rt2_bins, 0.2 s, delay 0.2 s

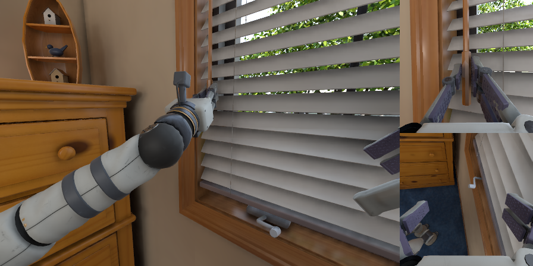R 320 -233 1130, 60 32 -73, 58 -81 12, 120. L 595 -75 1245, 81 -43 39, -47 -88 0, 16. Camera 143 -9 1220, 98 -10 -17, -10 -100 0

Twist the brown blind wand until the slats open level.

0 128 128 128 128 128 128 0 129 129 128 128 128 98 232
